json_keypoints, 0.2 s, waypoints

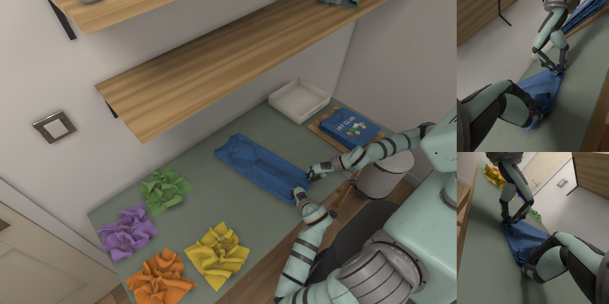R 404 -61 795, 23 24 -94, 65 68 33, 0, tips 14 27 103, 18 39 104, 4 39 105. L 384 45 796, 30 -13 -94, -86 39 -33, 0, tips 14 -31 104, 18 -43 106, 4 -41 106. Base. Camera 127 509 1720, 52 -35 -78, -63 -78 -7
{"right": {"points": [376.9, -89.7, 908.7, 397.5, -67.6, 792.2, 410.6, -54.0, 798.8], "thumb": [13.7, 27.5, 103.0], "index": [18.0, 39.0, 104.4], "middle": [3.5, 38.5, 105.1]}, "left": {"points": [347.8, 60.7, 909.3, 375.7, 48.6, 792.8, 392.9, 40.8, 799.4], "thumb": [13.6, -30.9, 104.1], "index": [18.5, -42.9, 105.8], "middle": [3.8, -40.6, 106.2]}, "base": [0.0, 0.0, 0.000]}

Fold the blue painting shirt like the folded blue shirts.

{"right": {"points": [382.0, -86.0, 919.2, 399.6, -67.2, 801.5, 413.0, -53.5, 807.4], "thumb": [17.6, 59.3, 86.9], "index": [14.3, 16.5, 90.2], "middle": [4.8, 26.4, 97.5]}, "left": {"points": [353.2, 58.8, 919.9, 376.7, 48.7, 802.3, 394.1, 40.8, 808.1], "thumb": [17.1, -64.2, 84.7], "index": [14.0, -16.3, 90.5], "middle": [4.4, -26.8, 97.9]}, "base": [0.1, 0.0, 0.000]}
